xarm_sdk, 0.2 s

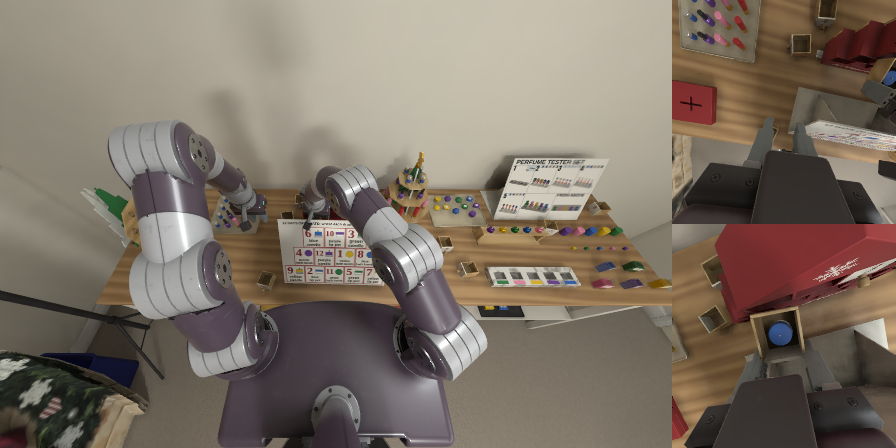R 537 66 194, 27 -4 -96, -13 -99 0, 52. L 455 268 296, 17 -1 -98, 0 -100 1, 30. Base. Head 0 57. Camera 13 2 939, 54 0 -84, 0 -100 0
right.set_servo_cartesian([536.7, 66.4, 194.0, 179.9, -16.1, -7.6])
right.set_gripper_position(468)
left.set_servo_cartesian([455.4, 267.8, 296.4, 179.4, -10.1, 0.0])
left.set_gripper_position(268)
base.move(0.0, 0.0, 0.0)
head.move(-0.1, 57.0)

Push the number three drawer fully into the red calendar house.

right.set_servo_cartesian([539.9, 66.5, 193.9, 180.0, -16.4, -7.7])
right.set_gripper_position(379)
left.set_servo_cartesian([455.7, 267.7, 296.3, 179.4, -10.0, 0.0])
base.move(-0.1, 0.0, 0.0)
